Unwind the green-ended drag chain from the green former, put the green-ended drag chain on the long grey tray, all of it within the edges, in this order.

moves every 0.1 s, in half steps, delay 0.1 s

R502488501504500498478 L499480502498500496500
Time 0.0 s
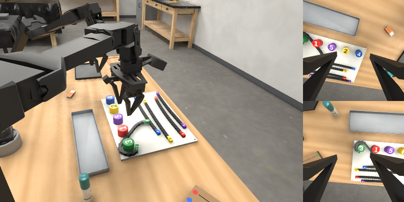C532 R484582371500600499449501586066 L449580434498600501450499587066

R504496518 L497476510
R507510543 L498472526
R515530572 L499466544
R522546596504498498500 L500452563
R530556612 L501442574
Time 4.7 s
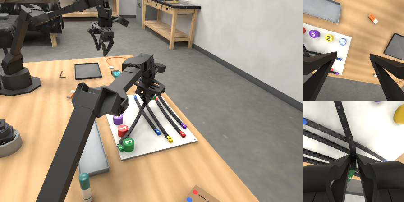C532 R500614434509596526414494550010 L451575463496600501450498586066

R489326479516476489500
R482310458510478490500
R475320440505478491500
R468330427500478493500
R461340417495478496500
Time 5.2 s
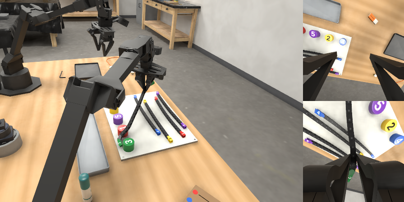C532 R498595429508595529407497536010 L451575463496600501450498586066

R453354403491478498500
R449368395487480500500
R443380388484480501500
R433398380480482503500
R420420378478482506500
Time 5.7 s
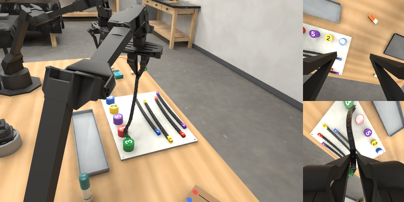C532 R491573412505598520402500522010 L451575463496600501450498586066

R413440377478484506500
R411458376481488505500
R414472378485490503500
R424480389
R434486402
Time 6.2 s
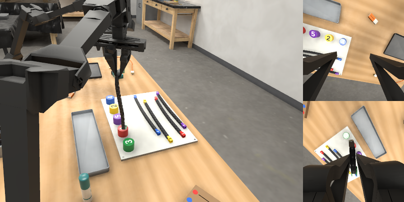C532 R475566390499600502401499512010 L451575463496600501450498586066

R446490416
R457490429
R466490443
R473490456
hold
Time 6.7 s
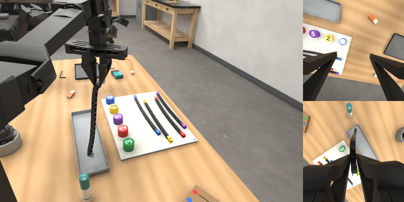C532 R464567374499600499401499511010 L451575463497600501450498586066

hold
R496486492
hold
hold
hold
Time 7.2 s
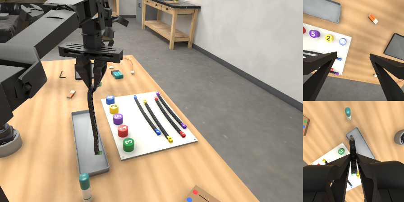C532 R462568371499600499401499511010 L451575463497600501450498586066

hold
hold
hold
hold
R493506500
R488528509
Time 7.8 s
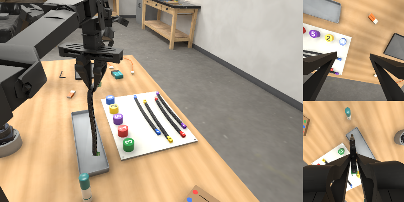C532 R462568371499600499401499511010 L450575463497600501450498586066

R477550530
R468562554
R460568575
R454568586
R452562592
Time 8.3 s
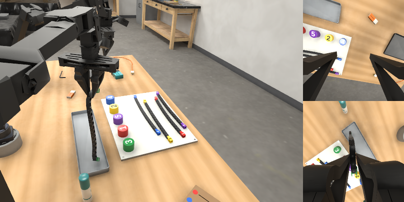C532 R458578378499600501401499511010 L450575463497600501450498586066

R453556597
R453558597
R452564595
R452570589
R451572583
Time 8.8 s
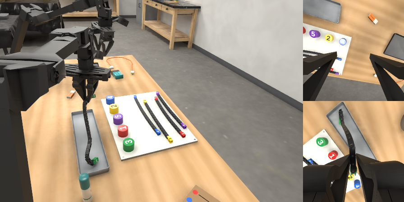C532 R449593395499600499401499511010 L450575463497600501450498586066

R453576580
R456582577
R460590568
R468594558
R473588552
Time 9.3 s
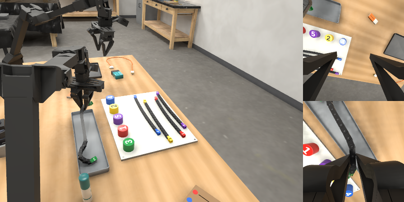C532 R441611409499600499401499511010 L450575463497600501450498586066

R477574546
R480556535
R484538528
R487518520
hold
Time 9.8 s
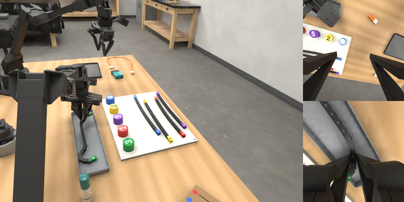C532 R437629415499600499401500511010 L450575463497600501450498586066

hold
hold
R497484513504500501516
hold
hold
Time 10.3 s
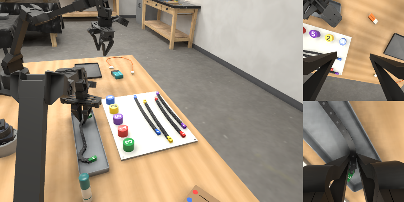C532 R436631415499600499401499511016 L450575463497600501450498586066

hold
R498482509
R495460509
R494432508
R494398501
R495370491
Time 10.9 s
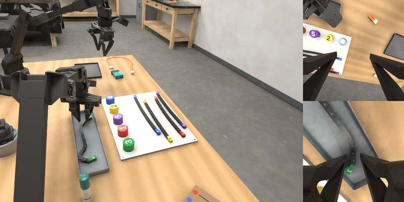C532 R436629416500600498401500511026 L450574463497600501450498586066

R496348479
R500342470
R502354468
R501376466
R501410476
